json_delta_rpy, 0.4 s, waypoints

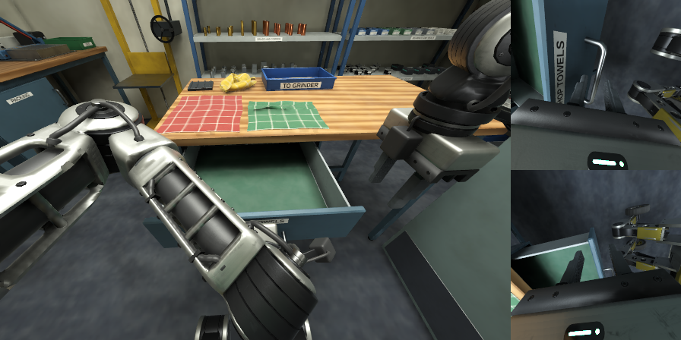R 305 -241 890, -1 0 -100, -100 -1 1, 46. L 265 -18 756, 52 1 -86, -86 0 -52, 30. Base. Head -3 43. Camera 123 -4 1115, 73 -4 -68, -5 -100 0

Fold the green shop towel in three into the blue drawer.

{"right": {"position": {"x": 14.0, "y": -0.7, "z": 4.0}, "rotation": {"roll": 0.0, "pitch": -0.1, "yaw": 0.0}}, "left": {"position": {"x": 0.0, "y": 0.0, "z": 50.0}, "rotation": {"roll": -0.1, "pitch": 15.4, "yaw": 0.1}}, "base": {"forward": 0.6, "left": 0.0, "turn_left": 0.0}, "head": {"pan": 0.1, "tilt": 0.0}}
